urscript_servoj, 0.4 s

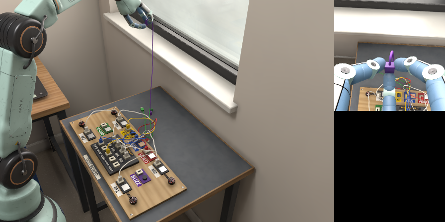R joints -5 8 65 -17 62 146, 602 -12 482, 60 -19 -78, -64 -70 -31, 14, tips 0 -14 147, 12 8 146, -14 8 147. Torso joints 228. Base. Camera -279 -744 934, 64 46 -61, 58 -81 0
servoj([-0.0881, 0.1406, 1.1303, -0.2945, 1.0779, 2.5467])
rq_move(230)
set_thumb([0.000, -0.014, 0.147])
set_index([0.012, 0.008, 0.146])
set_middle([-0.014, 0.008, 0.147])
set_torso([0.228])
set_base([0.000, 0.000, 0.0000])

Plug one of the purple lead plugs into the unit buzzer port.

servoj([-0.0671, 0.1363, 1.1417, -0.3076, 1.0166, 2.5387])
rq_move(255)
set_thumb([0.000, -0.007, 0.144])
set_index([0.002, 0.000, 0.141])
set_middle([-0.002, 0.002, 0.141])
